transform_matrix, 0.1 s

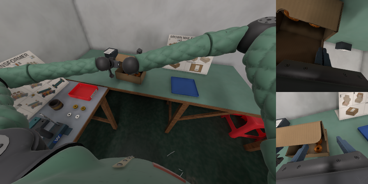R 703 141 174, 84 -3 -54, -3 -100 2, 94. L 768 333 135, 87 -6 -48, 5 100 -3, 2. Base. Camera 139 24 545, 65 14 -75, 22 -98 0
right matrix: 0.540 -0.025 0.841 0.703 0.004 -0.999 -0.032 0.141 0.842 0.021 -0.539 0.174; gripper: 0.094
left matrix: -0.484 0.054 0.873 0.768 -0.002 0.998 -0.063 0.333 -0.875 -0.033 -0.483 0.135; gripper: 0.002
base: 0.000 0.000 0.000

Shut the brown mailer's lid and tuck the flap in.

right matrix: 0.610 0.118 0.783 0.702 0.124 -0.991 0.053 0.146 0.782 0.065 -0.619 0.190
left matrix: -0.473 0.055 0.879 0.768 0.000 0.998 -0.063 0.332 -0.881 -0.030 -0.472 0.135; gripper: 0.000
base: 0.000 0.000 0.001
